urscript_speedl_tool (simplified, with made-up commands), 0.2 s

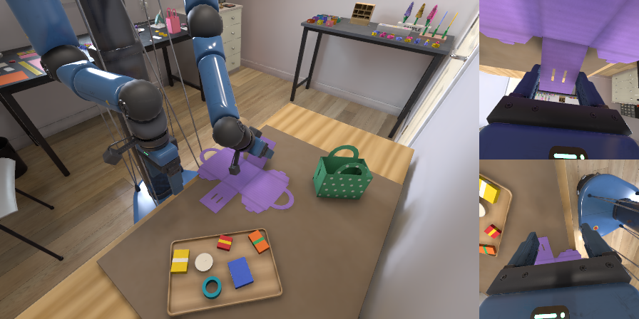R -179 439 378, 0 100 0, -77 0 64, 80. L 78 494 563, 45 71 54, -77 0 64, 67. Base. Camera 552, 1 69 72, 100 -2 0

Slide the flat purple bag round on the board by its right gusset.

right: speedl(in_tool([0.000, 0.000, 0.000, 0.00, 0.00, 0.00]), a=5)
right: rq_move(38)
left: speedl(in_tool([0.000, 0.000, 0.000, 0.00, 0.00, 0.00]), a=5)
left: rq_move(39)
set_base([0.000, 0.000, 0.00])
